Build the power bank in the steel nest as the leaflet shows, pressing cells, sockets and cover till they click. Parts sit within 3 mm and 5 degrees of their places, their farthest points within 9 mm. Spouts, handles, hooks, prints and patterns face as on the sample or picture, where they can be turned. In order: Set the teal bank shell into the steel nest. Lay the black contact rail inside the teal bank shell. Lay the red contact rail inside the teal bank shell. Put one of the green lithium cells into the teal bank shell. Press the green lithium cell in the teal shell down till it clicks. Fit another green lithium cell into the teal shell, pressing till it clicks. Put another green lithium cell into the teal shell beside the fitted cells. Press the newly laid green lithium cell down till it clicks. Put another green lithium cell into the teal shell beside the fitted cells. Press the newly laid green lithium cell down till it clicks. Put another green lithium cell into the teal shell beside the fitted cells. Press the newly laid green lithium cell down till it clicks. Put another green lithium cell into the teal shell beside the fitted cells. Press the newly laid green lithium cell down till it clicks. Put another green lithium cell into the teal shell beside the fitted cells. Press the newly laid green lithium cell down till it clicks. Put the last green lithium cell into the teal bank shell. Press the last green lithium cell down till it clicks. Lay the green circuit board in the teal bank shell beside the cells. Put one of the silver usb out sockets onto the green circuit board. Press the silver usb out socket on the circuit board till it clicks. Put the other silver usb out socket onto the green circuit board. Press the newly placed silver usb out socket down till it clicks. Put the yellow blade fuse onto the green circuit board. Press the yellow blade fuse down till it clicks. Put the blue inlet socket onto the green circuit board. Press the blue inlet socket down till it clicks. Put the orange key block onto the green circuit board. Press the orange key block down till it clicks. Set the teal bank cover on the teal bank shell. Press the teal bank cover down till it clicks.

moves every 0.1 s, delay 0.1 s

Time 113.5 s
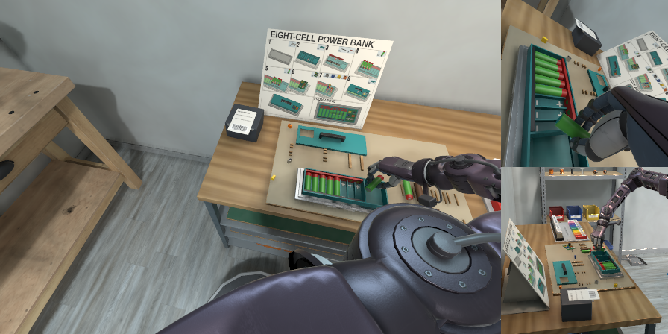C557 R588634322497600504434495575013t513526604i521552606m506552605r492535547l482535542e610549254

R469500502500465501500
R470500502500466501500e498511526
R476504502500473500500e496510526
R484510501500483500500i498489496m499491496r499501500e497508519
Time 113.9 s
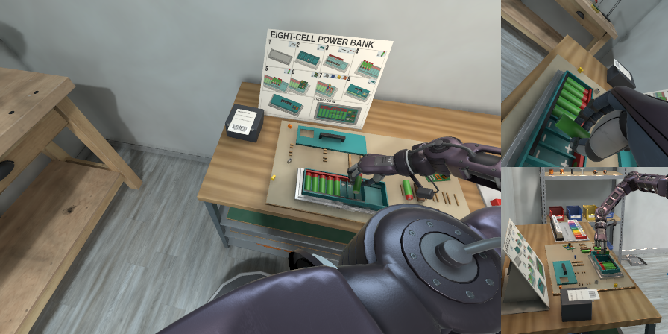C557 R576634322495600502407495536013t513526604i521552606m506552605r492535547l482535542e610552263

R492510500500492500500
R497506500
hold
hold
